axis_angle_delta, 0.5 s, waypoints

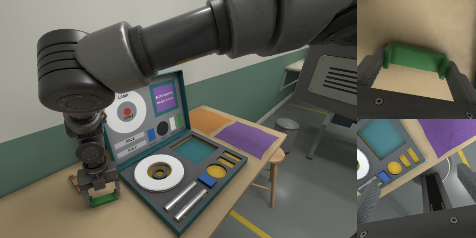R 455 36 460, 0 0 -100, 0 -100 0, 110. L 380 616 26, 0 0 -100, -2 -100 0, 84. Base. Camera -101 573 546, 80 -39 -47, -43 -90 2

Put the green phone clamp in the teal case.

right position: 0.0 0.0 0.0
left position: -0.1 -0.3 5.0; rotation: -0.23 -0.30 -0.92 0.5; gripper: 7.9
